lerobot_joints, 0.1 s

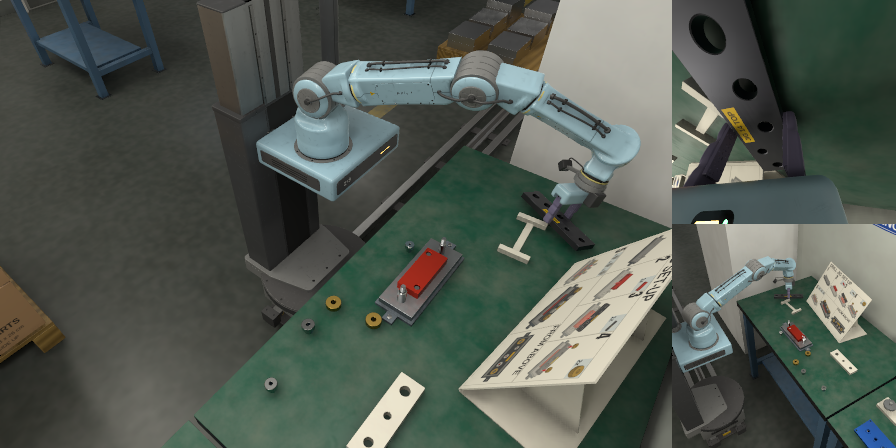R joints -10 68 16 50 -54 92 29, 705 139 835, -13 -25 -96, 47 84 -28, 54. Torso joints 500. Base. Camera 787 -809 1630, -45 53 -72, 78 63 -2
{"j1.pos": -9.6, "j2.pos": 68.1, "j3.pos": 15.9, "j4.pos": 49.5, "j5.pos": -54.2, "j6.pos": 91.9, "j7.pos": 28.5, "grip.pos": 74, "t1.pos": 499.6, "forward.pos": 0.0, "left.pos": 0.0, "turn_left.pos": 0.0}

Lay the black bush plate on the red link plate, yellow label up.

{"j1.pos": -9.5, "j2.pos": 66.6, "j3.pos": 15.8, "j4.pos": 50.4, "j5.pos": -54.2, "j6.pos": 92.5, "j7.pos": 27.9, "grip.pos": 61, "t1.pos": 499.8, "forward.pos": 0.0, "left.pos": 0.1, "turn_left.pos": 0.0}
